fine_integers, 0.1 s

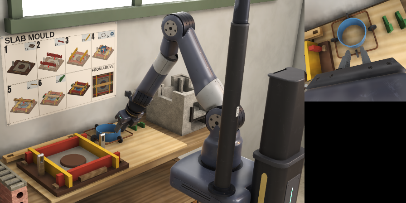R 551 55 81, 57 -1 -82, -2 -100 0, 31. Base. Camera -774 1233 879, 65 -67 -35, -71 -71 4
55132,5501,8059,29947,-265,9440,3148,0,0,0

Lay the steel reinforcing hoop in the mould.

55265,5499,7608,29947,-271,9447,3148,5,12,2
